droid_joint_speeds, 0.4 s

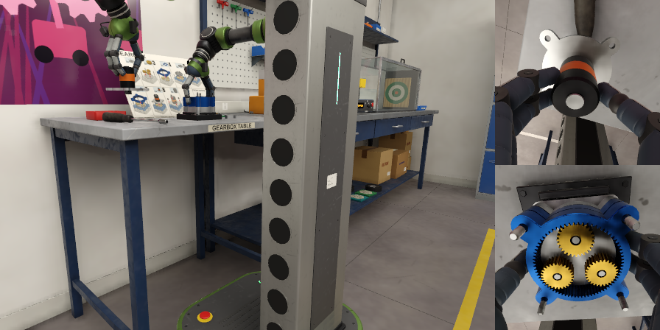R joints -13 -4 91 40 -81 97, 422 -73 920, 0 0 -100, 3 -100 0, 79, tips 0 -48 145, 12 47 146, -12 47 147. L joints 15 -15 115 40 -96 97, 376 225 1002, 0 0 -100, 28 -96 0, 33, tips 0 25 144, 12 -24 146, -12 -25 146. Torso joints 834. Base. Camera -528 671 918, 67 -72 -20, -73 -68 1

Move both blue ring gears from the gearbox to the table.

[0.00, -0.03, 0.33, -0.02, -0.23, 0.19, 0.50, 0.000, 0.000, 0.000, 0.000, 0.000, 0.000, 0.000, 0.000, 0.000, 0.00, 0.00, 0.00, 0.00, 0.00, 0.00, 0.86, 0.000, 0.000, 0.000, 0.000, 0.000, 0.000, 0.000, 0.000, 0.000, 0.000, 0.000, 0.000, 0.000]
